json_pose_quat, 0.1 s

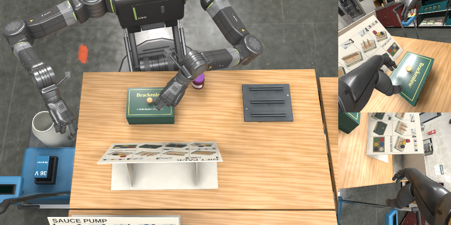R 562 -399 171, 33 -37 -87, 75 67 0, 60, tips 15 9 125, 24 84 125, 6 84 125, -10 41 66, -21 39 59. L 489 -9 143, -18 -23 -96, -72 69 -3, 55, tips 15 -12 125, 24 -82 125, 6 -82 126, -10 -41 62, -22 -39 56. Base. Camera 1119 -21 1530, -38 1 -93, 16 99 -5
{"right": {"position": [0.562, -0.399, 0.171], "rotation": [0.231, 0.395, 0.883, -0.104], "gripper": 0.060, "thumb": [0.015, 0.009, 0.125], "index": [0.024, 0.084, 0.125], "middle": [0.006, 0.084, 0.125], "ring": [-0.010, 0.041, 0.066], "little": [-0.021, 0.039, 0.059]}, "left": {"position": [0.489, -0.009, 0.143], "rotation": [0.128, 0.386, -0.911, 0.071], "gripper": 0.055, "thumb": [0.015, -0.012, 0.125], "index": [0.024, -0.082, 0.125], "middle": [0.006, -0.082, 0.126], "ring": [-0.010, -0.041, 0.062], "little": [-0.022, -0.039, 0.056]}, "base": [0.000, 0.000, 0.000]}

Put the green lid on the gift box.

{"right": {"gripper": 0.061, "little": [-0.022, 0.039, 0.059]}, "left": {"position": [0.503, 0.034, 0.149], "rotation": [0.055, 0.364, -0.929, 0.044], "gripper": 0.059, "thumb": [0.015, -0.010, 0.125], "index": [0.024, -0.084, 0.125], "middle": [0.006, -0.084, 0.125], "ring": [-0.010, -0.041, 0.064], "little": [-0.021, -0.039, 0.058]}}
